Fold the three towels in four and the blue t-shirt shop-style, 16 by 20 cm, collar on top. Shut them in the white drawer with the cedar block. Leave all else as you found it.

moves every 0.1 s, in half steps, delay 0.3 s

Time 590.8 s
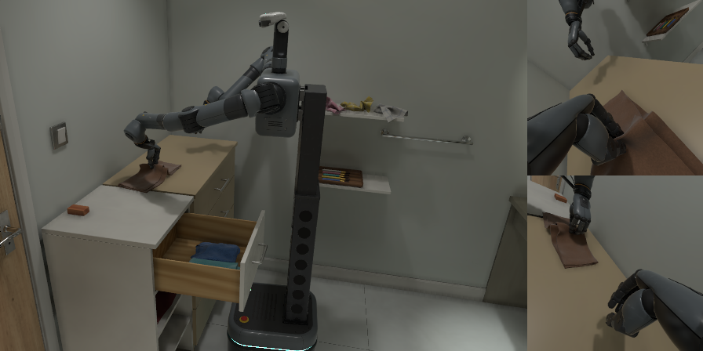C522 R418660790500600500404500473008t517535623i525559624m506559624r486559620e512562820 L378681709501600501465502406004t517472624i524452624m506450625r487452621e435604641

R500464500e500462500 L501464498e499464502
R502460501e500462500 L502460499e500462500
R502458501e500458500 L502458501e500460500
R500462500e498460499 L500462500e501460504
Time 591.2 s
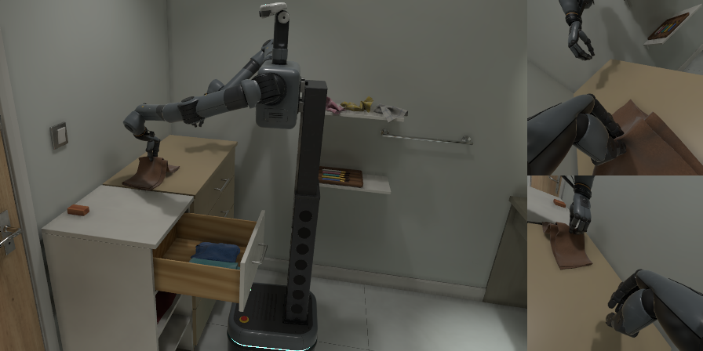C522 R418651790500600500404500473008t517535623i525559624m506559624r486559620e512553820 L378671709501600501465502406004t517472624i524452624m506450625r487452621e435595641

R500474500e491464501 L500474500e501464509
R500490500e494478500 L500488500e502480507
hold
hold
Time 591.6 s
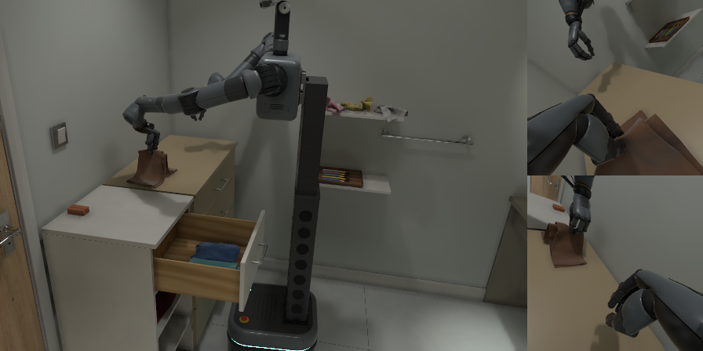C522 R418643790500600500404500473008t517535623i525559624m506559624r486559620e512544820 L378663709501600501465502406004t517472624i524452624m506450625r487452621e435587641

hold
hold
hold
hold
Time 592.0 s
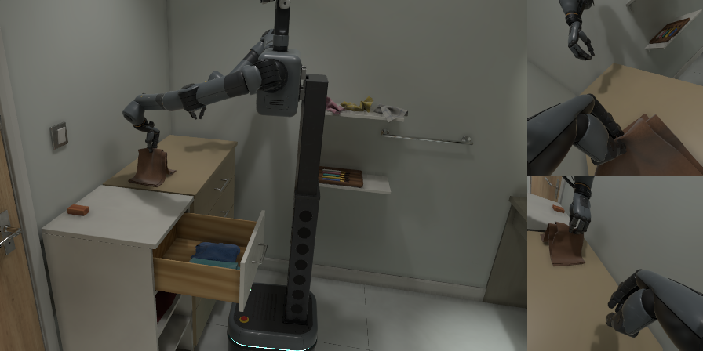C522 R418642790500600500404500473008t517535623i525559624m506559624r486559620e511542820 L378662709501600501465502406004t517472624i524452624m506450625r487452621e436584642

hold
L500496500m500508496
L502486499
L505472497500498500500
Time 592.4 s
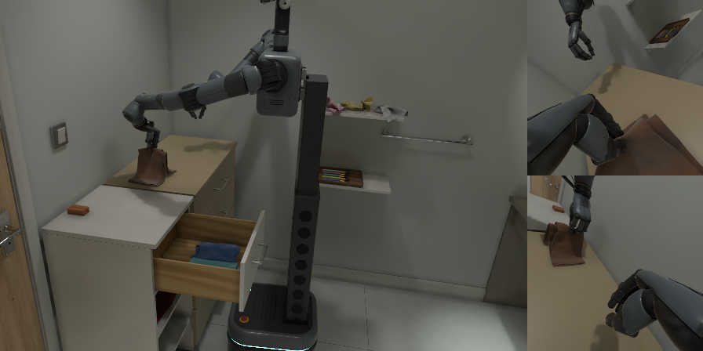C522 R418641790500600500404500473008t517535623i525559624m506559624r486559620e511542820 L378661709501600501465502406004t517472624i524452624m506450625r487452621e436584642

L509458497500496500500
L514448496500494500500
R502498499 L519440493500490500500
L524436491500484500500e500464433
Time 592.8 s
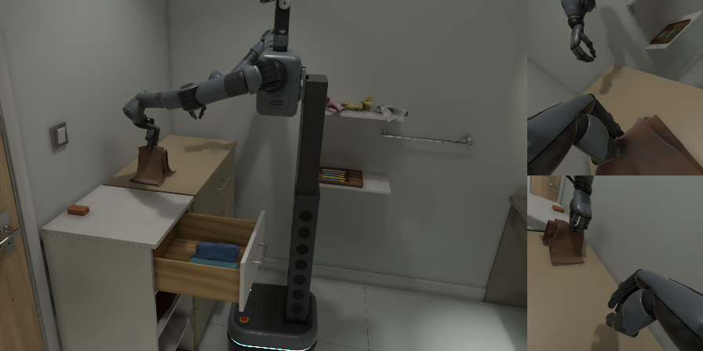C522 R418641790500600500404500473008t517535623i525559624m506559624r486559620e511542820 L379657709501600501466501406004t517472624i524452624m506451625r487452621e435583639

L529436488500480500500
L532442483500480500500
L534458479500478500500
L530474478500478500500
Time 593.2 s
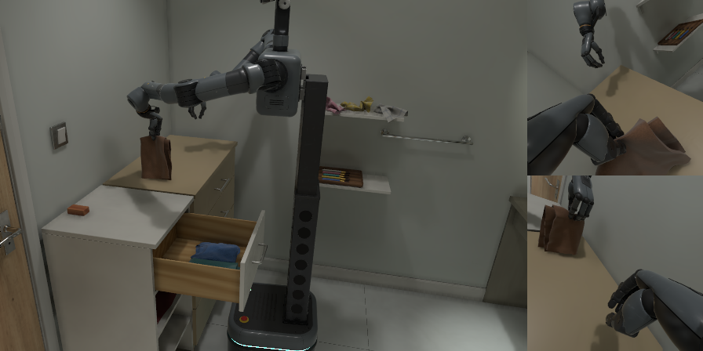C522 R418641790500600500404500473008t517535623i525559624m506559624r486559620e511542820 L383644707500600501476501403004t517472624i524452624m506451625r487452621e435577626

L525486474499478498500
L522490469499478498500
L520492462500478500500
L519492460500478500500e525476451
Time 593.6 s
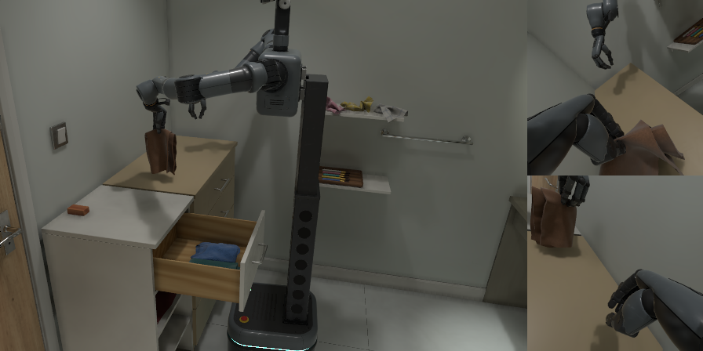C522 R418641790500600500404500473008t517535623i525559624m506559624r486559620e511542820 L390636703499600500492500400004t516472624i524452624m506451625r487452621e438571612

L520494456499478498500
L519494453499478498500
L519496451500478500500
L519498451500478500500
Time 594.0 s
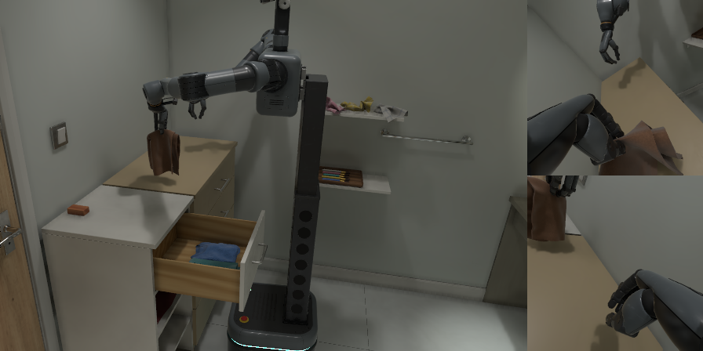C522 R418641790500600500404500473008t517535623i525559624m506559624r486559620e511542820 L394634694500600499509499400004t515472624i524452624m506450625r487452621e443566601

L519498453498478499500
L519498453498476499500
L519500451498478499500
L522502450499478498500
